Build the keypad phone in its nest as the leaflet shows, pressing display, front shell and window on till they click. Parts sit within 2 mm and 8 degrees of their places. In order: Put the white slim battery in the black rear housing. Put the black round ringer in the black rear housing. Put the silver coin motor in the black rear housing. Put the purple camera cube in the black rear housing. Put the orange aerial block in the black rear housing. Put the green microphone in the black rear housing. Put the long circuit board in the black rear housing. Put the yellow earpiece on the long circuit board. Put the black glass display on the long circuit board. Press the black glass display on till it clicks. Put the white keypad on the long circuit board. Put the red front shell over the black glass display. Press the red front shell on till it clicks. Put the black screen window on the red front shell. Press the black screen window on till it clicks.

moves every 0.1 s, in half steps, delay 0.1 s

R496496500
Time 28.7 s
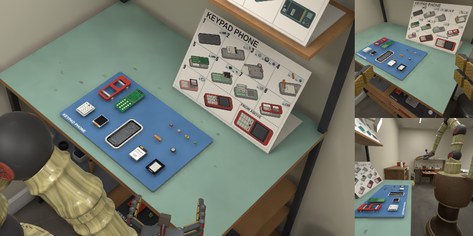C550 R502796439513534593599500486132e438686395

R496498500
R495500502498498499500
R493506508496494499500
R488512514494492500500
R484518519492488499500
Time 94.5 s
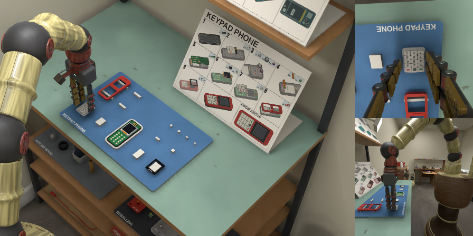C550 R433861576500600501428499569045e420725493

R497510497
R499506497
R500500496
R500498496
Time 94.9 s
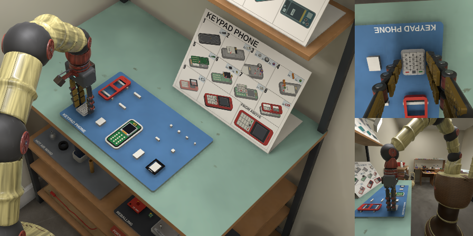C550 R433863576500600501428499569045e420726494

hold
R499496497500500500489
hold
hold
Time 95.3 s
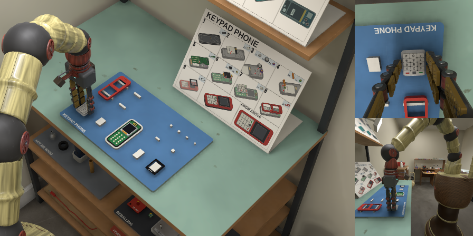C550 R432863576500600501428499569045e420726494

hold
hold
hold
hold
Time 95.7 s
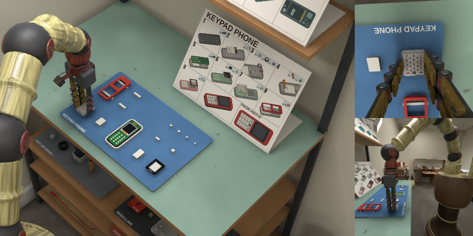C550 R432863576500600501428499569036e420726494

hold
R501492496
R502486494
R510476487
R521470474
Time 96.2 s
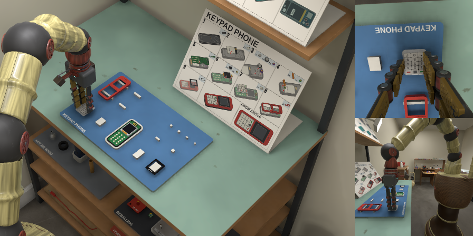C550 R433862576500600501428499569034e420726494

R536470458
R529482464
hold
R501498498
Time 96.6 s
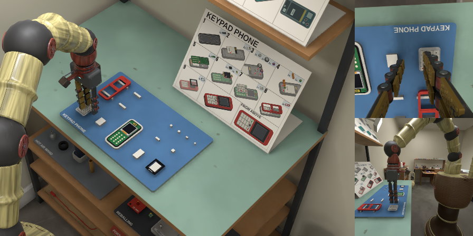C550 R438858570500600501428499569034e423720489

hold
hold
hold
R495496502500500500511
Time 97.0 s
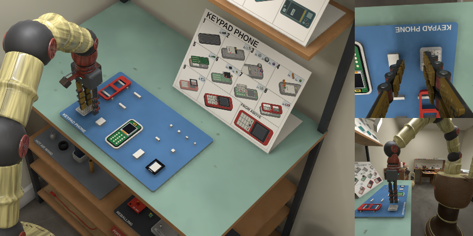C550 R438858570500600500428499569034e423720489

R487500512
R476504523
R472508527
R478508523
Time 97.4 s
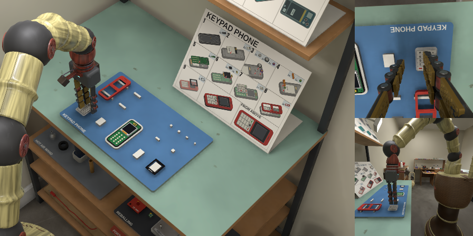C550 R436858572500600500428500569035e422722491

R487508512
R495502502
hold
R500496496
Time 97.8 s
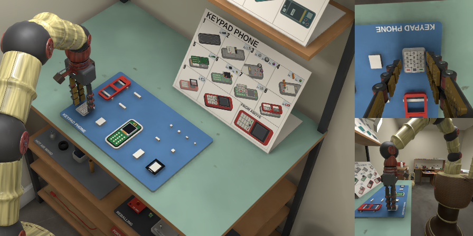C550 R433860576500600500428500569045e420725494

hold
hold
R499502497
R499508497
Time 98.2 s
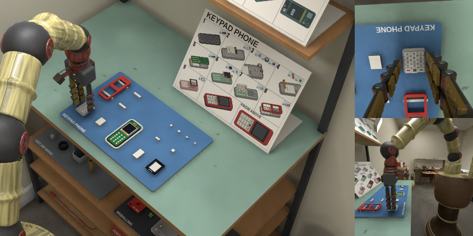C550 R432861576500600500428500569045e420725493

R499510497
R499508497
hold
hold
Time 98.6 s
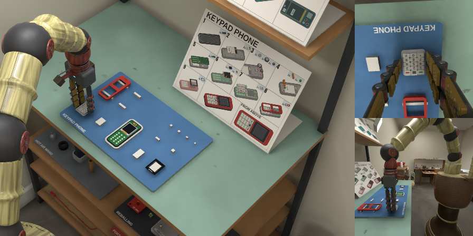C550 R432863576500600500428500569045e420726494

R501496496502500501489
R501496496
hold
hold
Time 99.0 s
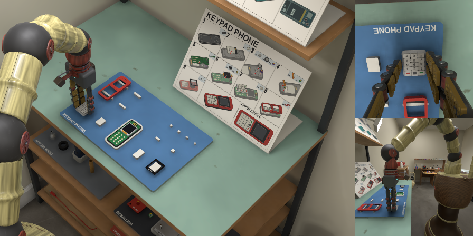C550 R432863576499600501428499569045e420726494

hold
hold
hold
hold
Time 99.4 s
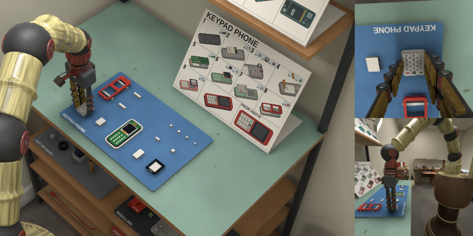C550 R432863576499600501428499569037e420726494

R499496497501500498496
hold
R499496497500500500500
hold
hold
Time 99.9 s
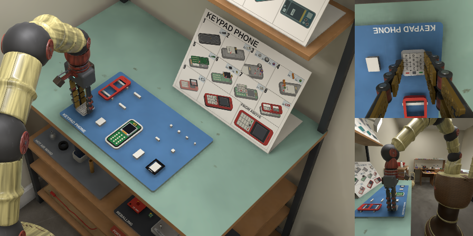C550 R432863576500600501428499569036e420726494

R501490496
R502484494
R510474487
R521470474
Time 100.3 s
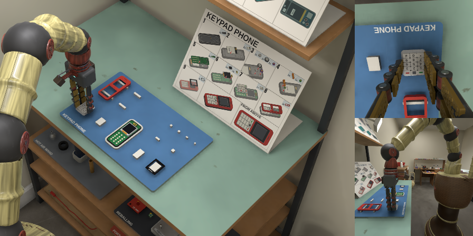C550 R433862576500600501428499569036e420726494

R539472457
R552478441
R561486434
R564490431
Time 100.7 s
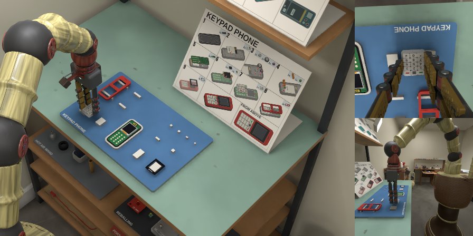C550 R440858568500600501428499569036e424720488

R564498431
R563502430
R558506437
R549510442
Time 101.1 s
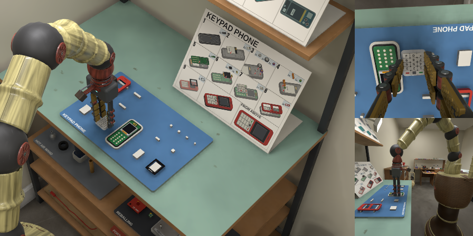C550 R453857555499600501428498569036e430715481

R536514458
R522518472
R510514487
R502510494
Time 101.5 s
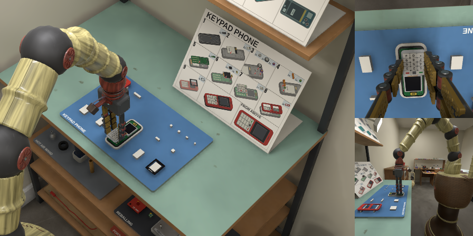C550 R460860546499600501428499569036e435714478

hold
hold
hold
hold
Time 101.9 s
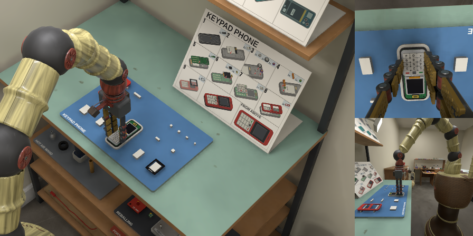C550 R461862546500600501428499569036e435715478

hold
R501498498
R501500498
R501502498500500500510
R500502496500500500505
hold
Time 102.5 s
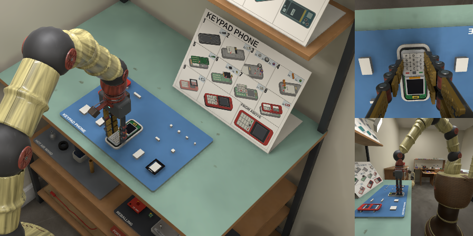C550 R461863546500600501428499569036e435716479

R499496497
hold
R501496498
hold
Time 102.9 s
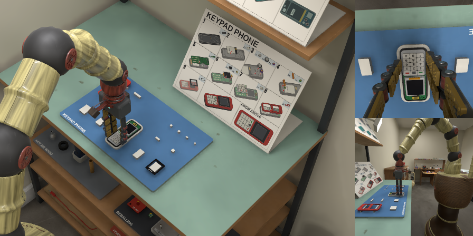C550 R461863546500600501428499569042e435716479

hold
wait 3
R499490497
R500482500500500500516
R498474514
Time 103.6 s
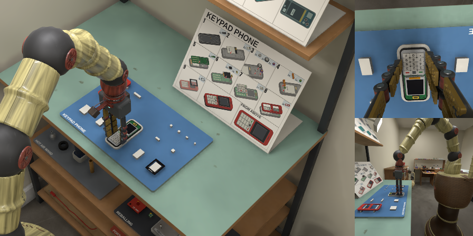C550 R461863546500600501428499569042e435716479

R497472533
R493476560
R492482579
R491486591
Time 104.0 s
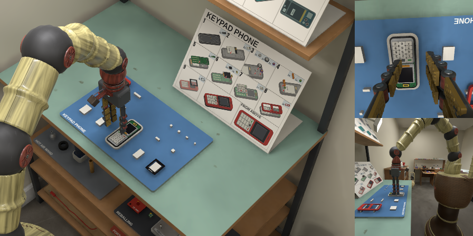C550 R460858555500600500428500569046e434716481

R492490596
R492492596
R491494598
R491496598
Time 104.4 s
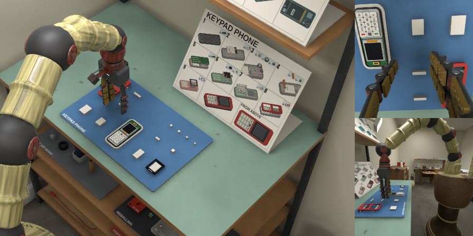C550 R459857572500600500428500569058e433725491

R491502593
R491506582
R492508568
R497508546
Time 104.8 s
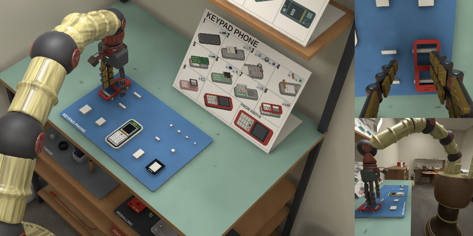C550 R457858594500600499428500569058e433739501

R498508527
R498504510
hold
R500496496503500499500
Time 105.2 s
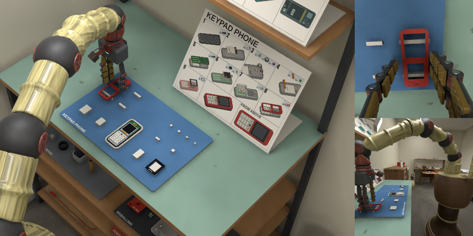C550 R456860599500600500428500569058e432746506

hold
hold
R497500497
R494504498
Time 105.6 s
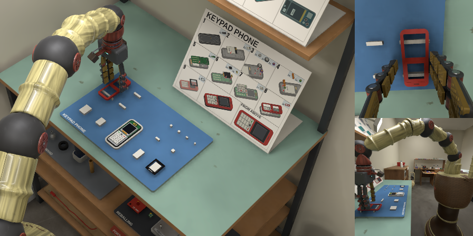C550 R456860599500600501428499569058e432745505

R494504498
R497504497
R499504497
R500508496
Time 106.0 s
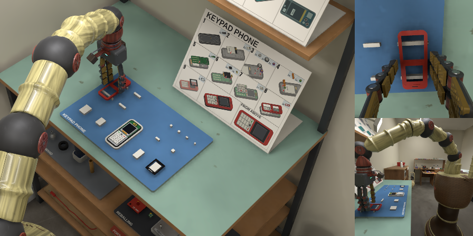C550 R455862599500600501428500569058e432746506

R500506496
hold
hold
R499494497500500500489
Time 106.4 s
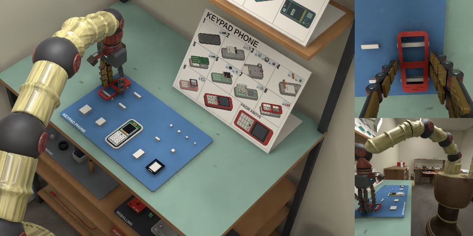C550 R455864599500600501428500569058e432747506

hold
hold
hold
hold
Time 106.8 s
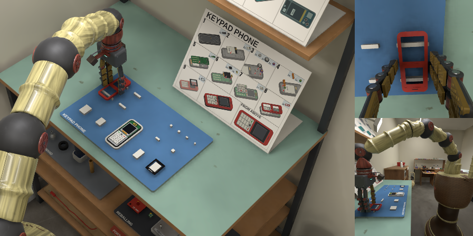C550 R455863599500600501428500569058e432747506

hold
hold
hold
R500490496502500501495
R500482494
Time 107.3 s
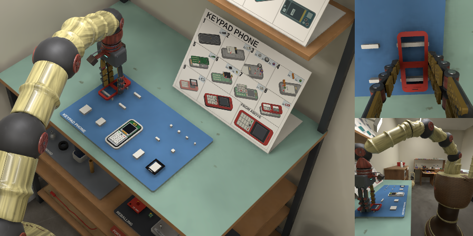C550 R455863599500600501428500569050e432747506

R505472478
R508468458
R515470431
R519476409
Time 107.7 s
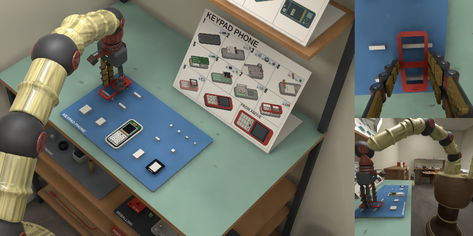C550 R456860596500600502428499569049e432741503

R523484395
R524490391
R524496391
R524502391
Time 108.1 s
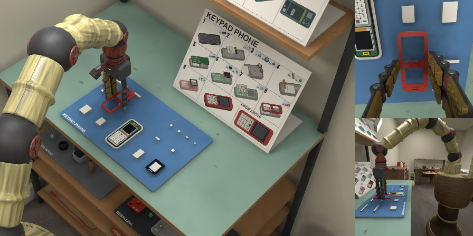C550 R460857579500600502428498569049e434726492

R523506399
R519510411
R513514436
R508516458
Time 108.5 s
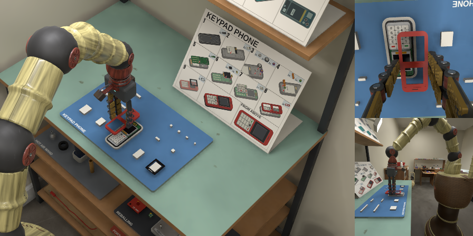C550 R465858556500600502428498569049e436718482

R504514480
R501508492
R501502498
R501498498500500500500
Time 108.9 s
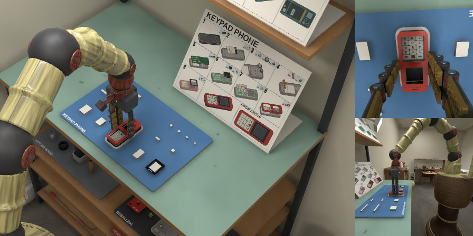C550 R466862551500600501428499569049e438718481

hold
hold
hold
R499498497
R500500496
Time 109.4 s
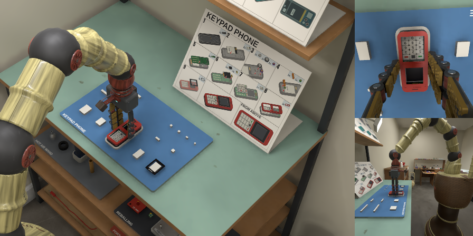C550 R466862551500600501428499569049e438718481

R500504496
R500504496
R499504497500500500510
R499500497500500500505
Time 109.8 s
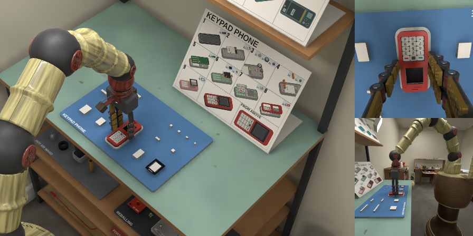C550 R466863551500600501428499569049e438719481

hold
hold
hold
hold
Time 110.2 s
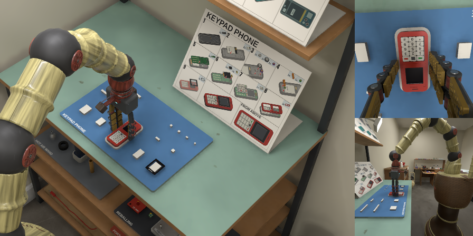C550 R466864551500600501428499569054e438719481

R501496498
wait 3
R500488496
R500480496500500500485
hold
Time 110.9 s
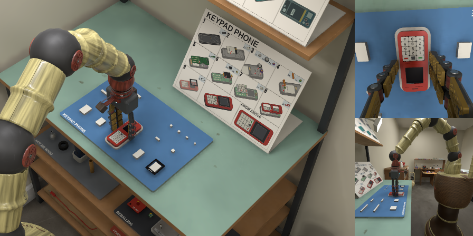C550 R466863551500600501428499569055e438719481

R501490498
hold
hold
hold
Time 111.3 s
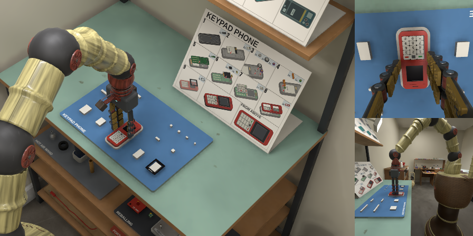C550 R466861551500600501428499569043e438718481

R499498497
R499502497
R499508497
R499510497
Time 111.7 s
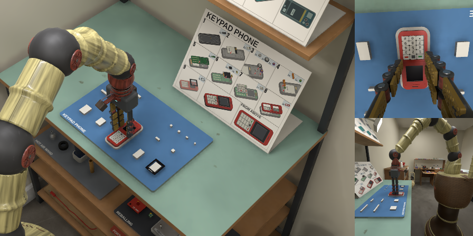C550 R466862551500600501428499569040e438718481

R500514496
R500518496
R500522496
hold
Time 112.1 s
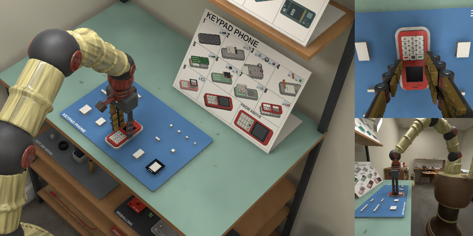C550 R466863551500600501428499569040e438719481

hold
hold
R500502496500500500508
R500484494
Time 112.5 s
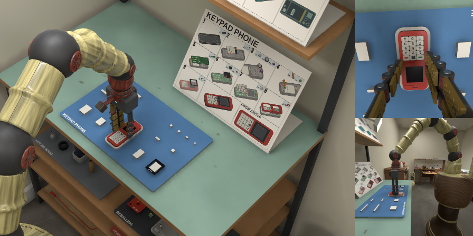C550 R466863551500600501428500569041e438720482

R509474482
R520466467
R534470447
R547480432
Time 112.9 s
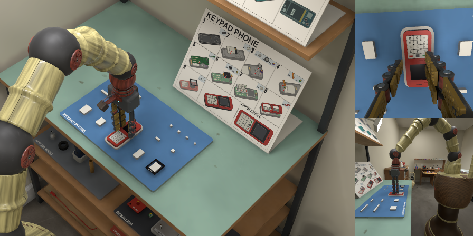C550 R469860549500600501428500569041e438716478

R556492425
R557498424
R557502422
R557504424500500500500
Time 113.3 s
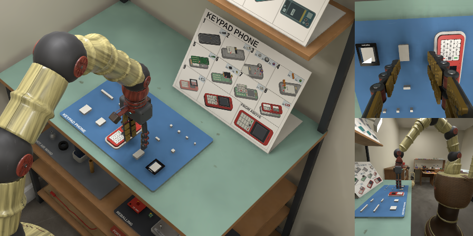C550 R478857536500600501428499569049e443712470

R550510430
R542512444
R526514461
R515512478
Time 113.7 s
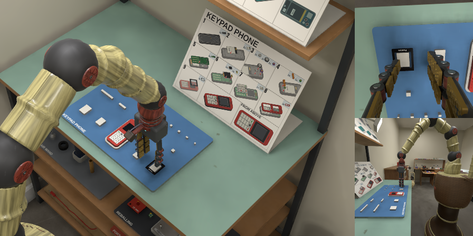C550 R490860520499600502428498569049e449711464

R506506490
R502500494
hold
hold
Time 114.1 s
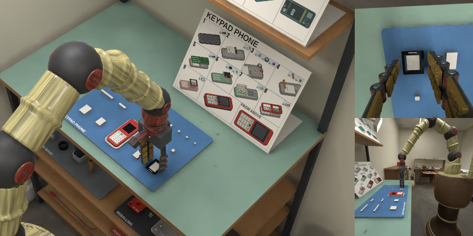C550 R492862518500600501428499569049e451711463

R503502499
R504508500
R503512499
R501508498
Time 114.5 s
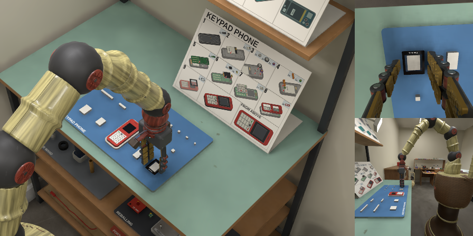C550 R492863518500600501428499569049e451712464

hold
hold
R500496496500500500489
hold
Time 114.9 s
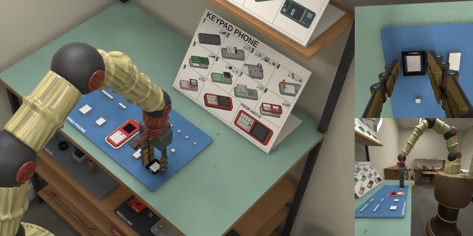C550 R492864518500600501428499569049e452713465

hold
R499498497
hold
hold
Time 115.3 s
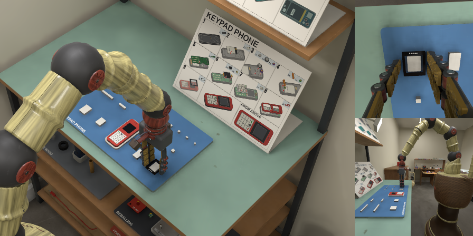C550 R492864518500600501428499569044e452713465

hold
hold
R501496498500500500496
hold
hold
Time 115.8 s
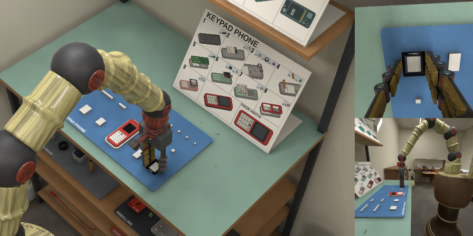C550 R492864518500600501428499569040e452713465

hold
R499492497
R498484499
R492474510
R484470524
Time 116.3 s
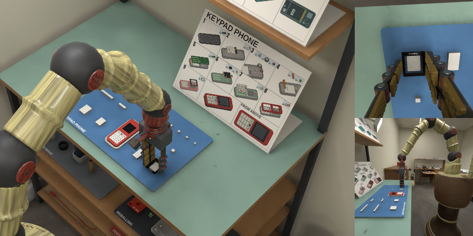C550 R492864518500600501428499569040e451713464

R472470547
R461476564
R454484576
R451490579
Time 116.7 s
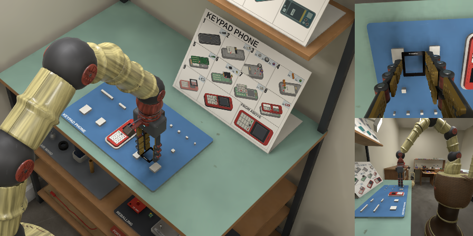C550 R488859525500600501428500569040e447711467

R451494579
R453496578
R456504571
R462508562
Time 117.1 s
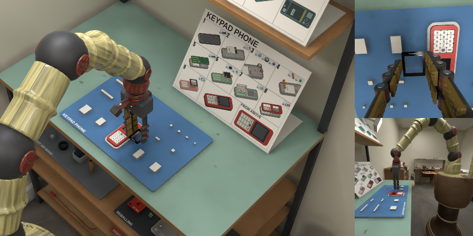C550 R477857544500600500428500569040e442715476

R471512545
R481516527
R492514510
R497508501
